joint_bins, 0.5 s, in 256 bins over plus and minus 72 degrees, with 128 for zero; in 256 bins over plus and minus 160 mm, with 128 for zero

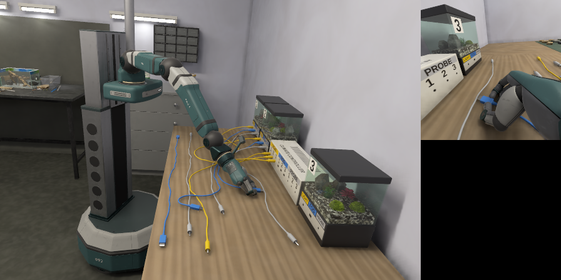R joints 31 83 51 -10 59, 776 -392 -2, 69 18 -70, 26 -96 1, 4, tips 19 32 107, 18 58 108, 7 44 67. Torso joints 659. Base. Camera 833 -1241 491, -25 90 -35, 95 29 8

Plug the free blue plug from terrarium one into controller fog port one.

124 113 146 127 130 0 127 122 132 127 132 132 128 128 125 128 128 128 128
